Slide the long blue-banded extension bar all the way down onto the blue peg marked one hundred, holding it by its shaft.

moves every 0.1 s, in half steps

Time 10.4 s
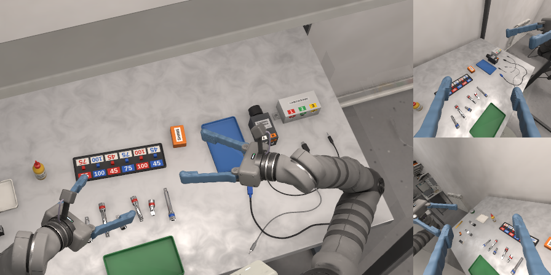C563 R514857417409532526535527590124e626898418 L469866393550554568580500440124e395902334

hold
R498508501498500499500
R494520505495498496500
R491538510486496492500
R488554513475496486500
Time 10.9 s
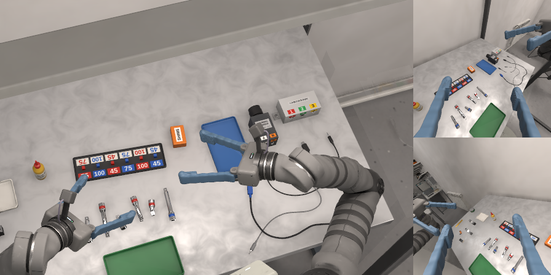C563 R514859417409534524535529589124e626899417 L469866393550554568580500440124e395902334

R487566515466494480500
R485572514461494476500
R487576517460494473500
R487576517458496473492
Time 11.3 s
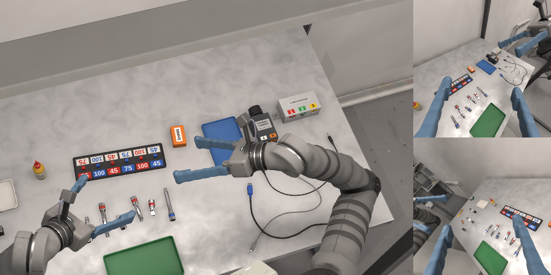C563 R511871420414549513536542583124e624900418 L469866393550554568580500441124e395902334

R487578517459498471500
R485578514461498470479
R485576514462500468500
R488576513462500468484
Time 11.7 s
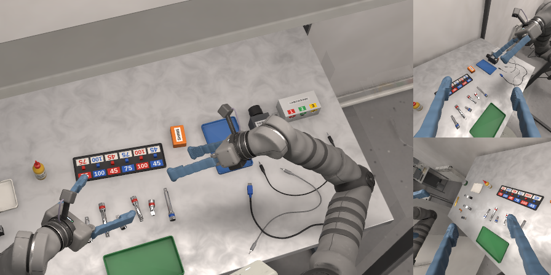C563 R509884422423564498543554572103e620899420 L469866393550554568580500441124e395902334

R490576514464502466500e462492516
R490576514465502464482
R488578513467504465500
R488576513467504463483
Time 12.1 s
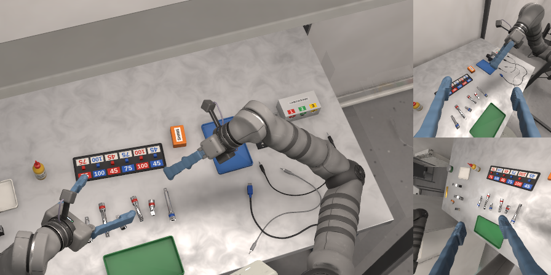C563 R507895424435574485553558561070e614897423 L469866393550554568580500441124e395902334

R490578512467504463500
R490576512470506462487
R491576510470506460500
R491574510473506458492
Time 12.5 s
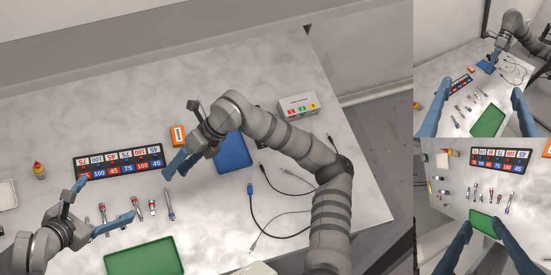C563 R506908426451582472567556549042e606895426 L469866393550554568580500441124e395902334

R493576510475506459500
R493576508475506457500
R494576507478508456500
R494576507478508456500
